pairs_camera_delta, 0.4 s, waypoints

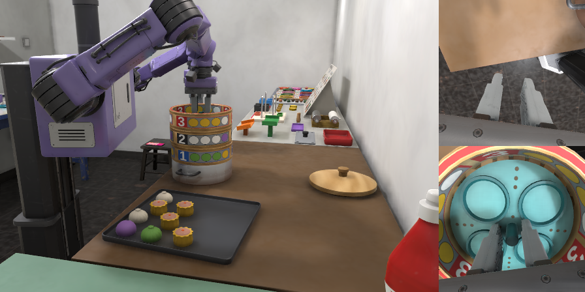R -57 -94 1146, -1 96 27, -100 -3 9, 29. L -89 -174 1418, -1 96 27, -56 22 -80, 28. Base. Camera 1303, 0 -96 -27

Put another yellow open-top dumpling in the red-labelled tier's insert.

R: position x=-1 y=-58 z=-17 rotation rx=+0.1 ry=+0.0 rz=+0.0 | base forward=+0 left=+0 turn_left=+0.0
